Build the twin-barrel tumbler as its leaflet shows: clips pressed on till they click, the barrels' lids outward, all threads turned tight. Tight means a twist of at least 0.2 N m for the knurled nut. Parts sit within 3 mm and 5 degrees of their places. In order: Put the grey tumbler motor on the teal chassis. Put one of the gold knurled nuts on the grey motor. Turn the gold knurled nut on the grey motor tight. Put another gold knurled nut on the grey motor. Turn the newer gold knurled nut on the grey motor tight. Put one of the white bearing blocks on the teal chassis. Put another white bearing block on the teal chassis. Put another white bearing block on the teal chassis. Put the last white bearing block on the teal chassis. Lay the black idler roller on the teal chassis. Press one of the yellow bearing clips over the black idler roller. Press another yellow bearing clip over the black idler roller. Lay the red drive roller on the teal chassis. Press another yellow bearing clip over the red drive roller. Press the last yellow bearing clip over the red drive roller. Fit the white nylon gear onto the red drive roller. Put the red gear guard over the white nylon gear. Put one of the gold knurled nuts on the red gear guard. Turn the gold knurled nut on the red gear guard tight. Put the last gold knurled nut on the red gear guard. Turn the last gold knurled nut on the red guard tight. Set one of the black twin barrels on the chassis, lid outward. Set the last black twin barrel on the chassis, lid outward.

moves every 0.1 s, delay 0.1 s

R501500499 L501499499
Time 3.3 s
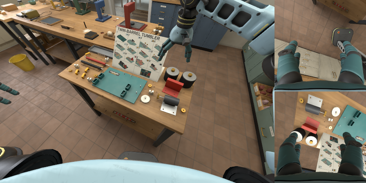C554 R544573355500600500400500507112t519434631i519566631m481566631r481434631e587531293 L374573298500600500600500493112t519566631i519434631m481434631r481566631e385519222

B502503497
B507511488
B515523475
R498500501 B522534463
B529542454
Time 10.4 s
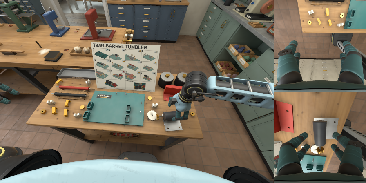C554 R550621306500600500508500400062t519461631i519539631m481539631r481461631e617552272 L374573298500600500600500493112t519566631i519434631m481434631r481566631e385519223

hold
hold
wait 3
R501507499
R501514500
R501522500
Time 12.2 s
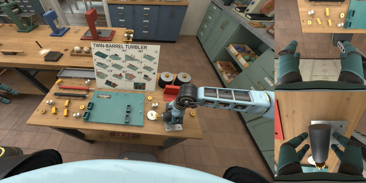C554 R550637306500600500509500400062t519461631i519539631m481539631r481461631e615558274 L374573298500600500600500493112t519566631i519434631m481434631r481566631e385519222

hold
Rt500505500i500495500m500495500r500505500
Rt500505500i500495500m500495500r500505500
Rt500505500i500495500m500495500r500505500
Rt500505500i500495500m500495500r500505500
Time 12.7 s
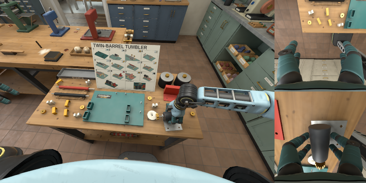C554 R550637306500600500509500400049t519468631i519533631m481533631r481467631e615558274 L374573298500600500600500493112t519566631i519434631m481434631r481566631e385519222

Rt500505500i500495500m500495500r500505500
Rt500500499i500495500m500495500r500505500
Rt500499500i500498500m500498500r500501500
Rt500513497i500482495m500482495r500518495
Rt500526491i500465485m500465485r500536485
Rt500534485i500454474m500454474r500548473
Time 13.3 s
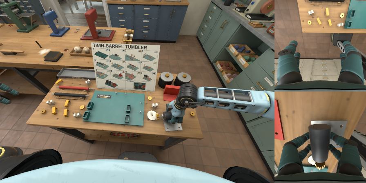C554 R550637306500600500509500400040t519471631i519528631m481528631r481471631e615558274 L374573298500600500600500493112t519566631i519434631m481434631r481566631e385519222

R500497499r500546474
R500491499t500531487r500544475
R500483499
R501471499t500529488
R500462499
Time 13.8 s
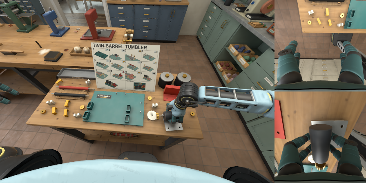C554 R550634306500600500509500400037t519474630i519527631m481527631r481474630e616557273 L374573298500600500600500493112t519566631i519434631m481434631r481566631e385519222

R500463499
R500469499
R500481499
R501490499
hold
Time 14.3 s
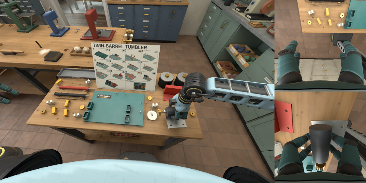C554 R550622306500600500509500400037t519474630i519527631m481527631r481474630e617553272 L374573298500600500600500493112t519566631i519434631m481434631r481566631e385519222

hold
hold
R496496500500493500500
R491494501500485500500
R484492503500475500500
R479490504500467500500e485493520
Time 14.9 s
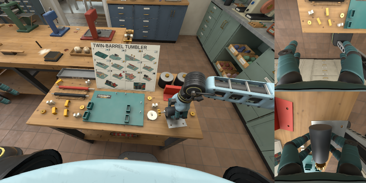C554 R549621307500600500515500401037t519474630i519527631m481527631r481474630e616553273 L374573298500600500600500493112t519566631i519434631m481434631r481566631e385519222

R475490505500463500500
R472491505500461500500
R469493506501461500500
R467494506501460500500
R465496507501460500500
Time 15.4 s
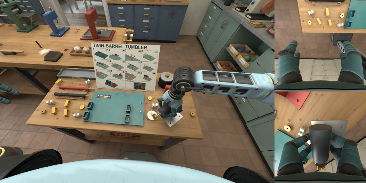C554 R538618309500600500562500422037t519474630i519527631m481527631r481474630e609551282 L374573298500600500600500493112t519566631i519434631m481434631r481566631e385519222

R463497507500460500500
R462498507500460500500
R462498507500461500500
R463498507500461500500e466499520
R464498507500461500500e466497517
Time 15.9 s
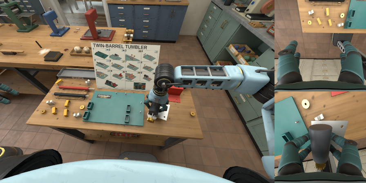C554 R523617312501600500595499470037t519474630i519527631m481527631r481474630e595551292 L374573298500600500600500493112t519566631i519434631m481434631r481566631e385519222

R465498507501460501500
R465498507501460501500
R466498507501460500500i500454473m500454473
R466498507500461500500
R466498507500461500500
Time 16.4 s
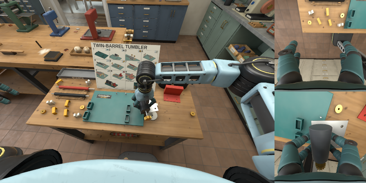C554 R507617316501600501596499528037t519474630i519527631m481527631r481474630e581551299 L374573298500600500600500493112t519566631i519434631m481434631r481566631e385519222

R466498507500461500500
R467498506500460500500
R467498506500460500500
R468500506500460500500
R468502507501461500500
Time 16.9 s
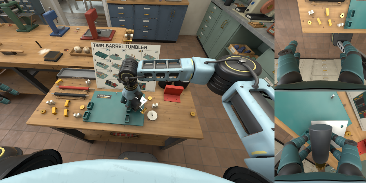C554 R493617319502600500565498576037t519474630i519527631m481527631r481474630e566552301 L374573298500600500600500493112t519566631i519434631m481434631r481566631e385519222

R469506507501461500500
R471509506501462500500
R478513504500470501500
R486515502500481501500
R494511501500491501500
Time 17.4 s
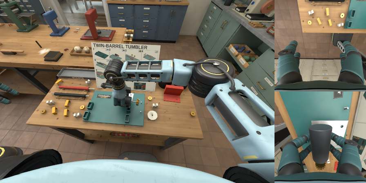C554 R480621322502600501515499599037t519474630i519527631m481527631r481474630e552554301 L374573298500600500600500493112t519566631i519434631m481434631r481566631e385519222

hold
R501500499501499500500
hold
hold
hold
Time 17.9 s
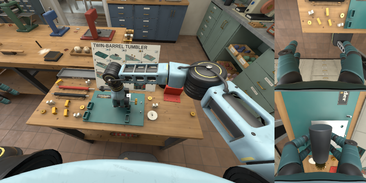C554 R478624323502600501507499600037t519474630i519527631m481527631r481474630e550556300 L374573298500600500600500493112t519566631i519434631m481434631r481566631e385519222

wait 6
R502498498t500528489
hold
hold
hold
hold
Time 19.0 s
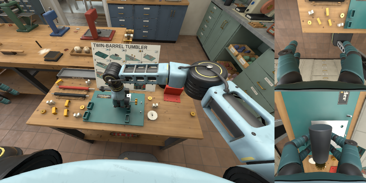C554 R478624322502600501507498600037t519474630i519527631m481527631r481474630e550556301 L374573298500600500600500493112t519566631i519434631m481434631r481566631e385519222

R498499503
R495500508
R491502515
R489504519
R489504519501500500500
R492503515
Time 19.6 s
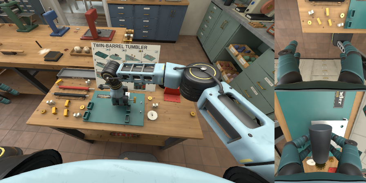C554 R475625327502600501507499600036t519474630i519527631m481527631r481474630e545557299 L374573298500600500600500493112t519566631i519434631m481434631r481566631e385519222

R495502509
R499503504
R500503500
R501503499
R501502499
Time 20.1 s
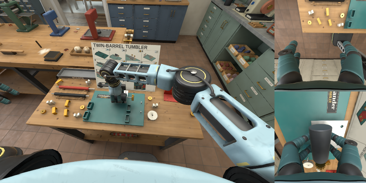C554 R473628331502600502507498600036t519474630i519527631m481527631r481474630e540559298 L374573298500600500600500493112t519566631i519434631m481434631r481566631e385519222

R501501499
R501502498
R501502498
R501504498
R501506499
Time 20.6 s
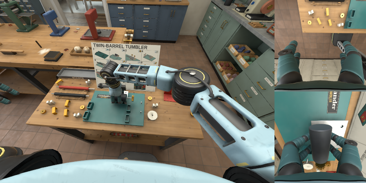C554 R473629331502600502507498600036t519474630i519527631m481527631r481474630e540559298 L374573298500600500600500493112t519566631i519434631m481434631r481566631e385519222

hold
hold
hold
hold
R502501498
R502505498
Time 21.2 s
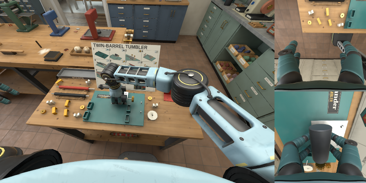C554 R473632331502600502507498600036t519474630i519527631m481527631r481474630e540561297 L374573298500600500600500493112t519566631i519434631m481434631r481566631e385519222

R501508499
R501507499
R501504499
R501501498
hold
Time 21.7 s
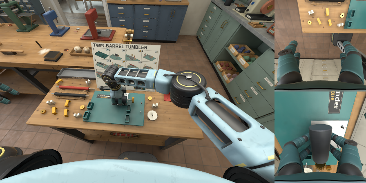C554 R473635331502600502507498600036t519474630i519526630m481526630r481474630e539562297 L374573298500600500600500493112t519566631i519434631m481434631r481566631e385519222

hold
R501501498t500515496i500474490m500474490r500524491
Rt500499500i500501500m500501500r500499500
Rt500498500i500503500m500503500r500498500
R501499499t500496500i500505500m500505500r500496500
Rt500494500i500506500m500506500r500494500
Rt500494501i500506501r500494501
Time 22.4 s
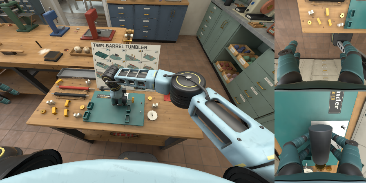C554 R473635331502600502507498600041t519472630i519529630m481529630r481472630e539562297 L374573298500600500600500493112t519566631i519434631m481434631r481566631e385519222

Ri500504501
hold
R501496499m500501501
R501490499
R501481499
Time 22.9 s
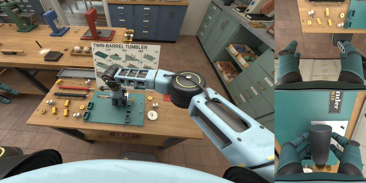C554 R473635331502600502507498600052t519466631i519534631m481534631r481466631e539562297 L374573298500600500600500493112t519566631i519434631m481434631r481566631e385519222

R501473498
R501470498
R502473499
R501480499
R501489499
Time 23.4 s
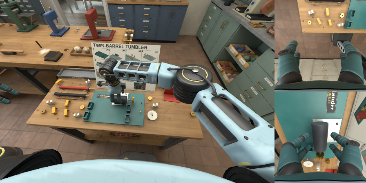C554 R473624331502600502507498600052t519466631i519534631m481534631r481466631e541557298 L374573298500600500600500493112t519566631i519434631m481434631r481566631e385519222

hold
R501498499
hold
hold
R506493497 L500504500500494499500t500496501i500505502m500505502r500495502
R512486495500501500500 L498509501500488498500t500488504i500519505m500519505r500481505
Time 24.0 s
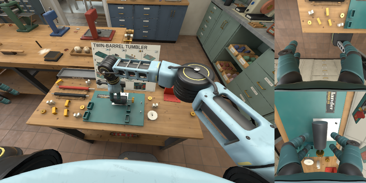C554 R473622331502600502507498600052t519466631i519534631m481534631r481466631e541556299 L374573298500600500600500493112t519566631i519434631m481434631r481566631e385519222

R522475492 L496514503500481497500t500495500i500505500m500505500r500495500
R532466490500502500500 L496517505499478497500
R543461487500503500500 L495519505499477497500t500501498i500496497m500496497r500504497
R551461484499503500500 L496519505499478497500t500498499i500500498m500500498r500500498
R557467482499503500500 L495519505500479497500t500496499i500503499m500503499r500497499
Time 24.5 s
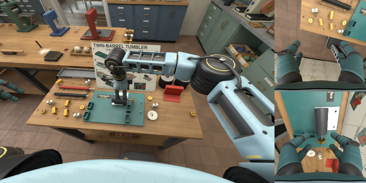C554 R484611328501600503509497600052t519466631i519534631m481534631r481466631e554550301 L372580300505600499598495521102t519559632i519441632m481441632r481559632e384519225

R561473480498503500500 L494520505499480497500t500496500i500504500m500504500r500496500
R563480480498503500500 L493521506499479497500t500496500i500505500m500505500r500495500
R565485480498503500500 L492523507498478498500t500495500i500505500m500505500r500495500
R566489479498503499500 L493524508498478498500
R567491479498503499500 L493524508498478497500t500495500i500505500m500505500r500495500
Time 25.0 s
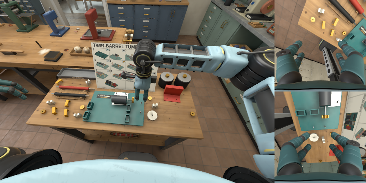C554 R509601321500600502513498599052t519466631i519534631m481534631r481466631e580544299 L369589303510599499586492550089t519552631i519447631m481447631r481553631e382521229

R567493478499503499500 L493524507498477497500t500495500i500505500m500505500r500495500
R566494479499503499500 L493524506498477497500t500495500i500510500m500510500r500490500
R566495478499503499500e554498457 L493524506498478497500t500495500i500505500m500505500r500495500
R567496479498504499500 L493523507497478497500t500495500i500509500m500509500r500491500
R567498479 L493524507497478497500t500495500i500505500m500505500r500495500
